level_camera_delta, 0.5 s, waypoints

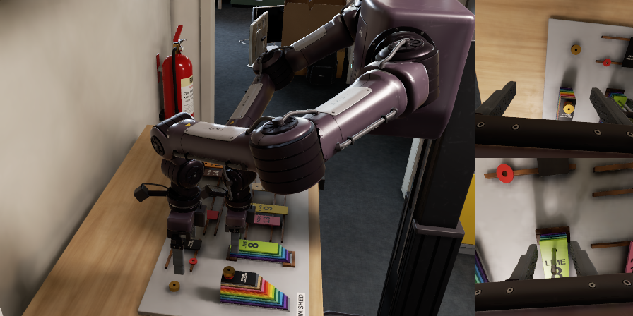R 21 836 995, 0 100 0, 13 0 99, 48. L -93 698 801, 0 100 0, 12 0 99, 110. Base. Camera 1632, 1 50 86, 100 -3 0

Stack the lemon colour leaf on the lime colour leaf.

R510438538500500500500 L500500501 B500500500
